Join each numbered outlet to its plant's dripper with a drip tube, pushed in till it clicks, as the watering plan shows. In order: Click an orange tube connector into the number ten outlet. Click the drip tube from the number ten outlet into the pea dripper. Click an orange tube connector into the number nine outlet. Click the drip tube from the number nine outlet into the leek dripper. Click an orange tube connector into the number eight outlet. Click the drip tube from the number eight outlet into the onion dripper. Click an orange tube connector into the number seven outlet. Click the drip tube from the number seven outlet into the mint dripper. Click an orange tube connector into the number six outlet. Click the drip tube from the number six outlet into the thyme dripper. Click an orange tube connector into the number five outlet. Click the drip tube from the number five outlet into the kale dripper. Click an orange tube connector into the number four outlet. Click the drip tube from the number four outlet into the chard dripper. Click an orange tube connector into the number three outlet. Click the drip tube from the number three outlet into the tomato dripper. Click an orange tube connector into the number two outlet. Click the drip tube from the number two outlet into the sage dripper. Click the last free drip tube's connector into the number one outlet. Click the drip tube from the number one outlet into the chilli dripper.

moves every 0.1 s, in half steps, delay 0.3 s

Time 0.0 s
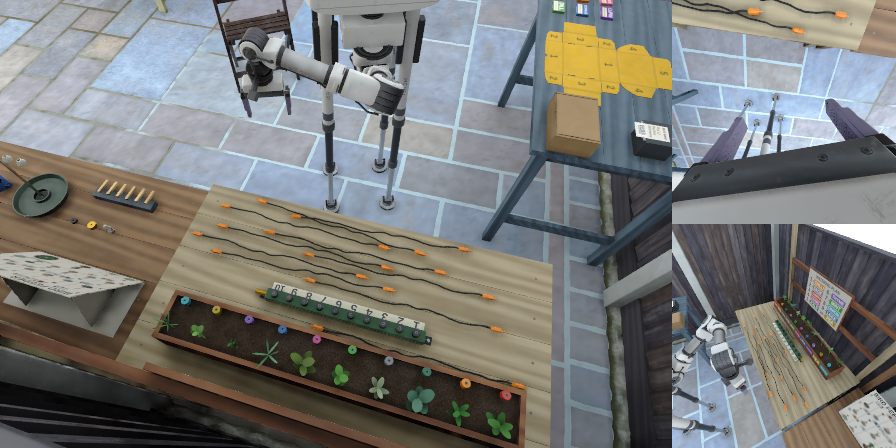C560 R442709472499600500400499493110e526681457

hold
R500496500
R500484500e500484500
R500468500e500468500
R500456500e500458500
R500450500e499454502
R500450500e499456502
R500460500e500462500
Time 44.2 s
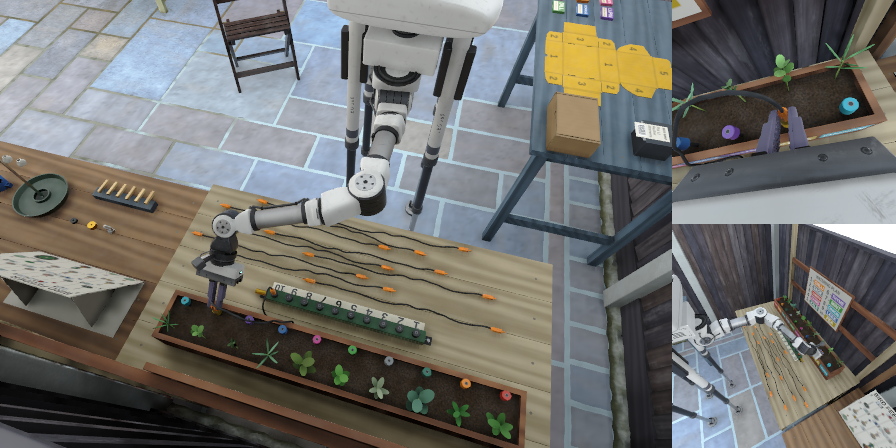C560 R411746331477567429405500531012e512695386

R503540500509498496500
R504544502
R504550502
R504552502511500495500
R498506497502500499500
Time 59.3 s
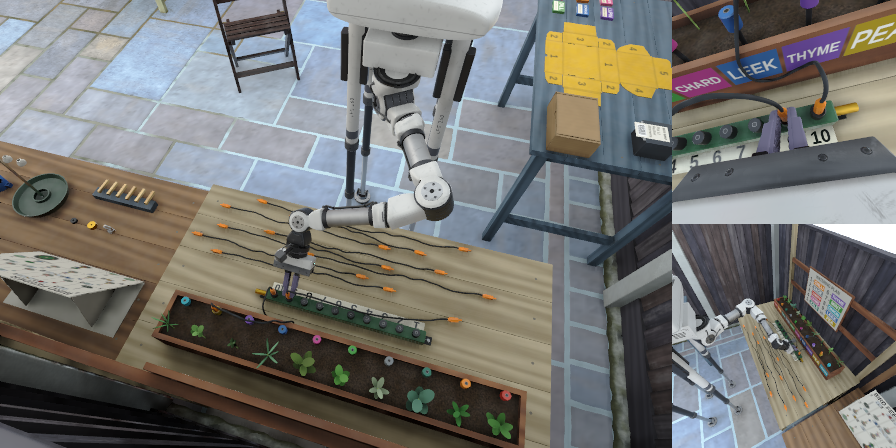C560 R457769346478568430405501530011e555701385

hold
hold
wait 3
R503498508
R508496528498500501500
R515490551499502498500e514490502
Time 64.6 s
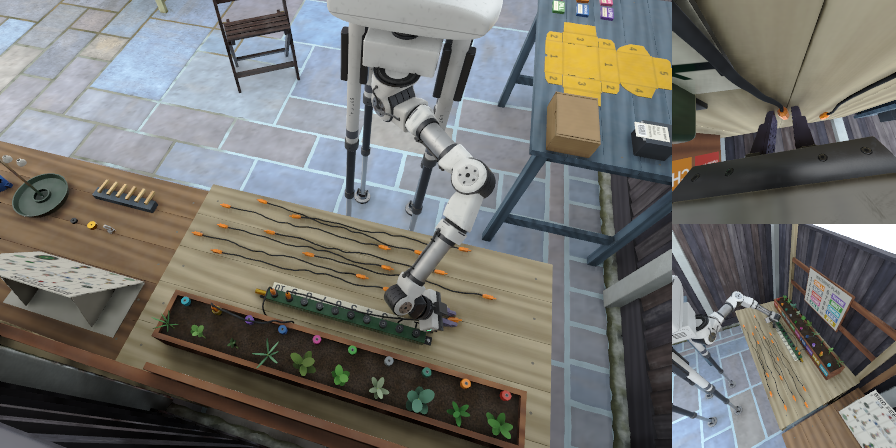C560 R579782332577564496506500600022e579694394

R500500500
hold
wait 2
R503478510498498504500e510476507
R505454521496496505500e523456518
R500432530494494509500e534440530
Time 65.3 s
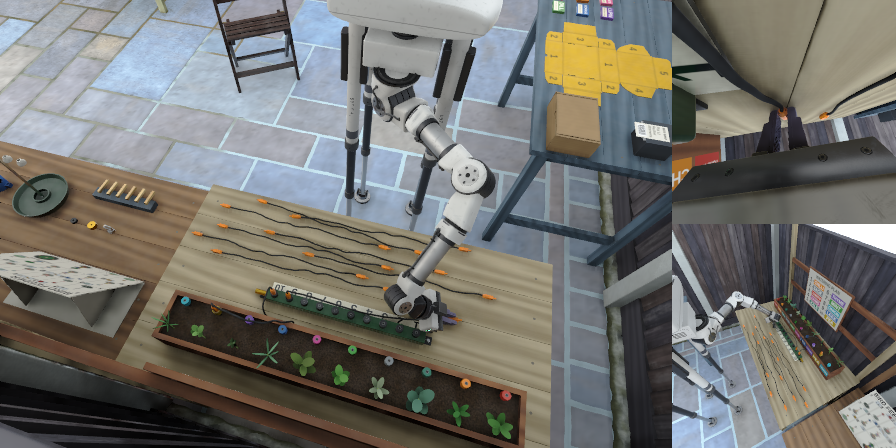C560 R579782332577564496506500600011e579694394

R486422535491490514500e536436536
R461428531487484519500
R439442525485480523500
R423454520483480527500
R419460518483480527500e504480509
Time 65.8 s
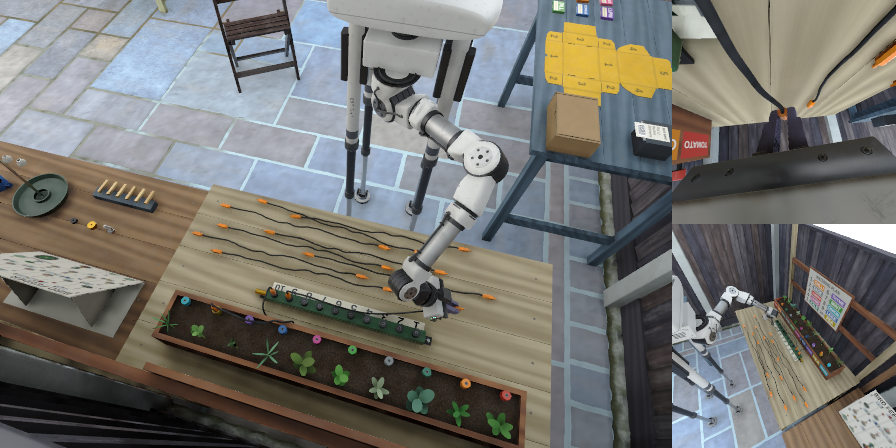C560 R578769338572569495501506600011e585682400

R417462516483480527500e503482508
R416464514483480527500e502486506
R416466514483480527500e505492506
R415466513483480527500e504494505
R415468513483480527500e498494501
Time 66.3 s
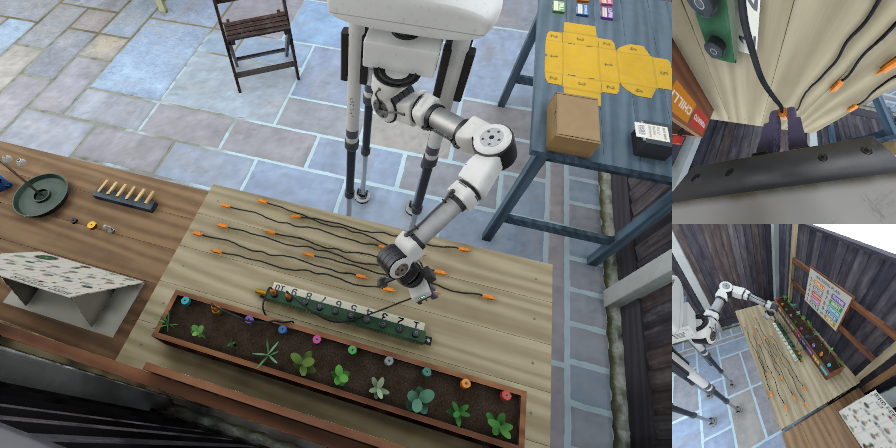C560 R558755343554584494480519596011e588675404

R413470514483480527500e497496500
R413472514480480527500e496498498
R413474514480480527500e495500496
R413476514483482527500e492502493
R411478513483482527500e487504489
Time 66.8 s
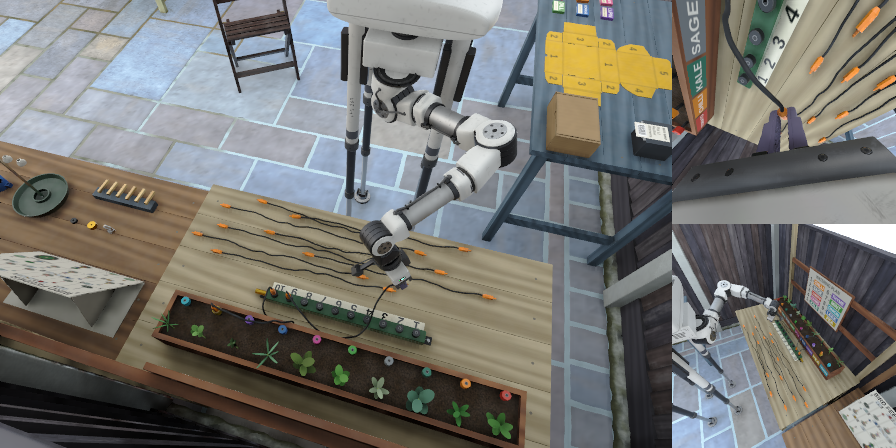C560 R535746347533594487457527586011e588673405

R409482512483480527500e486506488
R411484513483480527500e482506486
R411488513483480527500e478504484
R408490513480480527500
R408492513480482527500
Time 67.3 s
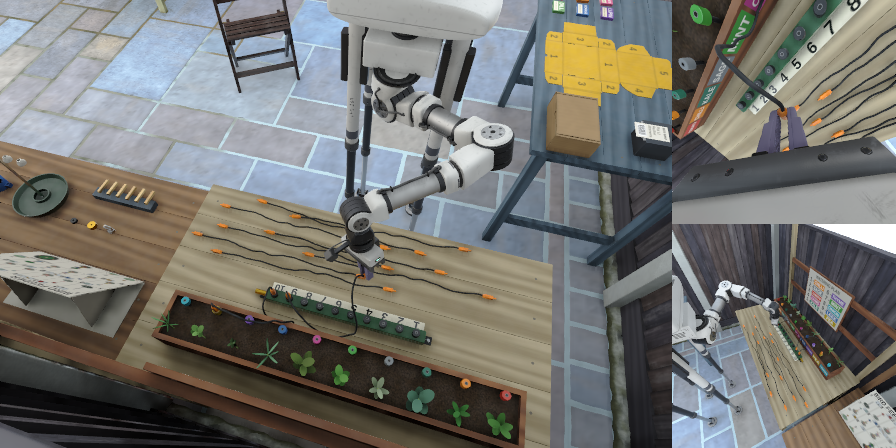C560 R511740351512596475435527571011e585673402

R408490513483482527500
R410492509483480527500e459508475
R413494497483480527500e455506476
R421498474483484525500
R431502449485486521500
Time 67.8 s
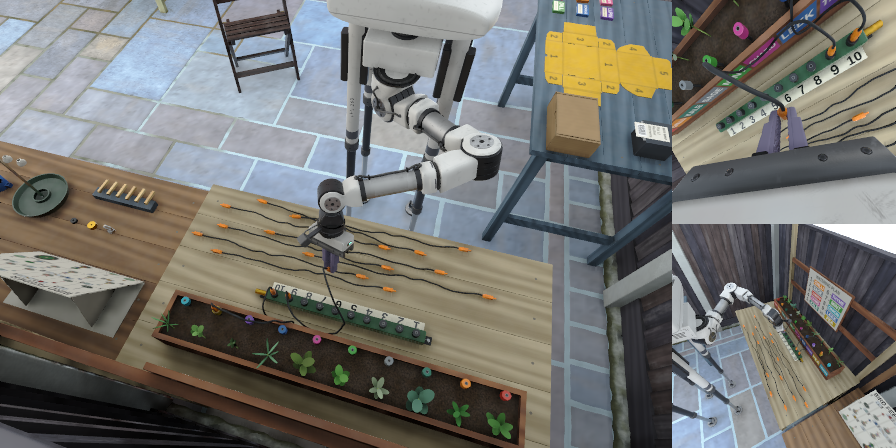C560 R486737354495591459418519553011e577676397

R446508430487488517500e459526478
R462510421489490513500e468522484
R471510420493492510500e472524486
R474512417494494509500e471526487
R476512416494494509500e469524488
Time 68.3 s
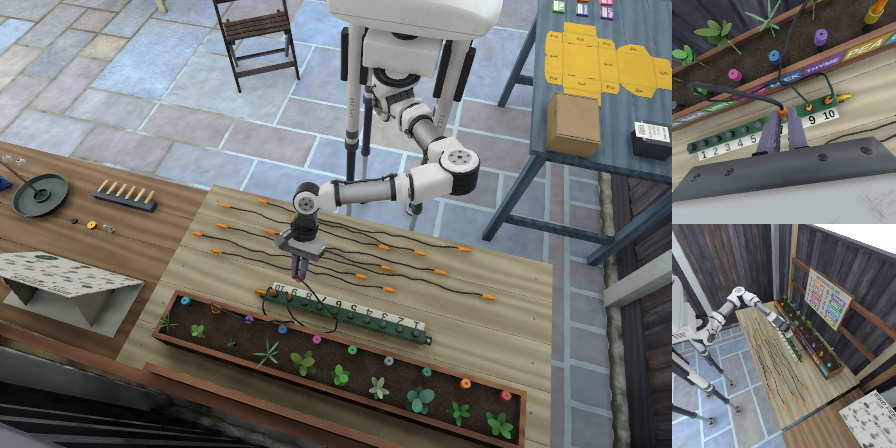C560 R466737345484582445408507538011e564681390

R478512419493494508500
R483508436495496506500
R487506452495496504500
R493502473497498502500
hold
